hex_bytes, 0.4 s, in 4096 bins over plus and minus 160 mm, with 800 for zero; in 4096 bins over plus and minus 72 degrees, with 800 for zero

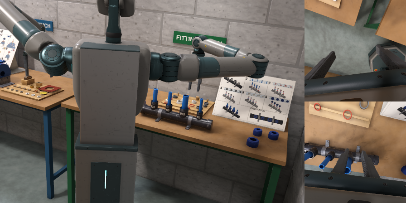R 278 522 1651, 0 100 0, 93 0 -37, 38. L -620 539 1747, 0 100 0, 100 0 6, 128. Base. Camera 717, 3 35 94, 100 -8 0

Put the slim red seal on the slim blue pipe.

B585419CC800800800B40800800800800800800000800800800
